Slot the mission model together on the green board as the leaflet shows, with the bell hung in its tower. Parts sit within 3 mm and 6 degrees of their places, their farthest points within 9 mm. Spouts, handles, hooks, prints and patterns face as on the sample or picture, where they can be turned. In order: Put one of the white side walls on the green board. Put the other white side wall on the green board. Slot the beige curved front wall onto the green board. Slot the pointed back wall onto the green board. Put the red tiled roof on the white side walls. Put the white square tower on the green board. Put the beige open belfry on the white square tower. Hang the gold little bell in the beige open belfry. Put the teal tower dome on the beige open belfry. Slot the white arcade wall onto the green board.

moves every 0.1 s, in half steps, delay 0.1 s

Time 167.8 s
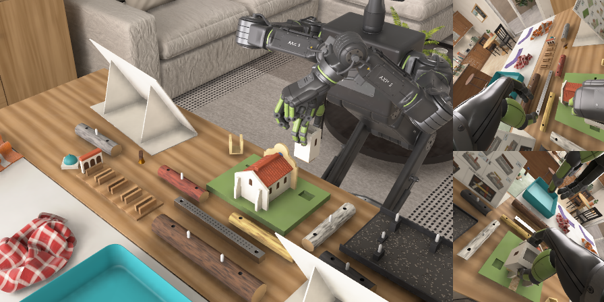C535 R561707552504600504432505427045t515515624i524574625m507574625r490542556l478542551e528661629 L545673525500600501600500505028t515475624i524432625m507431625r490460566l479461560e633668537

R510592499e503554479
R506576501e500556484
R505556503e498552488
R503540506e501540490
R503522506e501526494
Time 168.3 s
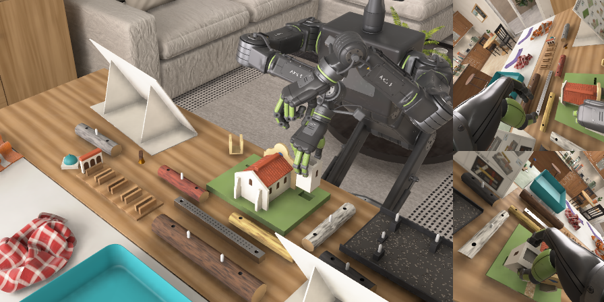C535 R563728551504600504431505427045t515515624i524574625m507574625r490542556l478542551e527670627 L545673524500600501600500505028t515475624i524432625m507431625r490460566l479461560e633668537

hold
hold
R503498504
hold
R503508506
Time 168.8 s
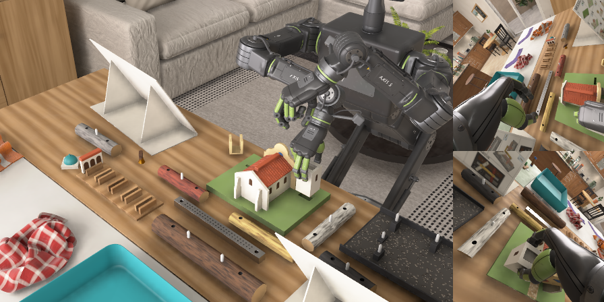C535 R563729551504600503431505427045t515515624i524574625m507574625r490542556l478542551e528670627 L545673525500600501600500505028t515475624i524432625m507431625r490460566l479461560e633668537

R503516508
R503518508
R503518506
R503518504500502502500
R503518504
